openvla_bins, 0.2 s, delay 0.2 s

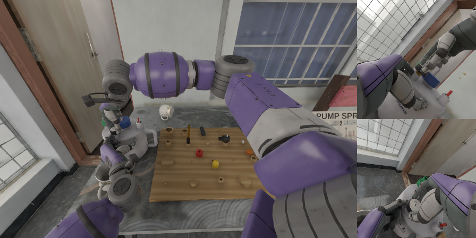R -239 35 460, 0 86 51, -75 -34 57, 31, tips 15 23 124, 24 69 125, 6 69 125, -10 43 56. L -216 75 481, 8 -39 92, 97 22 2, 42, tips 15 -8 125, 15 -86 125, 6 -44 74, -10 -40 66. Base. Head -48 31. Camera 442, 0 -86 -51

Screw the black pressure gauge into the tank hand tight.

128 128 128 128 127 128 98 128 126 128 128 130 128 128 130 128 128 128 128 128 128 128 128 128 128 107 128 128 128 128 128 128 128 128 128 128 128 128 128 128 128 128 128
